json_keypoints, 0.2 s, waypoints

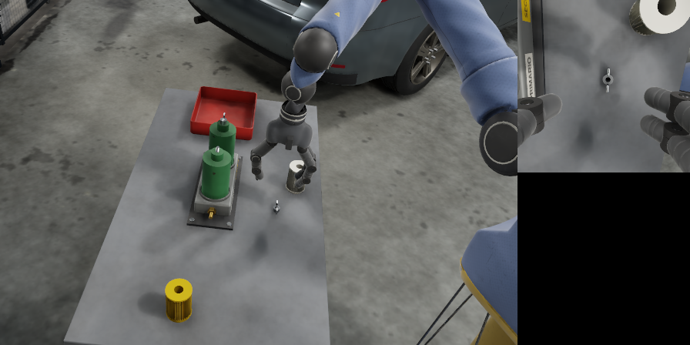R 432 -556 130, 1 -1 -100, -90 43 -2, 79, tips 0 -53 178, 15 49 177, -15 49 177. Base. Camera 926 240 928, -36 -67 -65, -91 39 10
{"arm": {"points": [430.7, -554.2, 249.6, 477.0, -577.2, 130.5, 387.6, -534.0, 128.8], "thumb": [0.0, -53.2, 177.5], "index": [15.2, 48.6, 176.8], "middle": [-15.2, 48.6, 176.9]}, "base": [0.0, 0.0, 0.000]}

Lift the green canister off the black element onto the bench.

{"arm": {"points": [446.4, -562.1, 298.0, 493.9, -585.6, 178.6, 400.8, -540.6, 177.5], "thumb": [0.0, -54.0, 176.9], "index": [15.2, 52.1, 178.4], "middle": [-15.2, 52.1, 178.5]}}
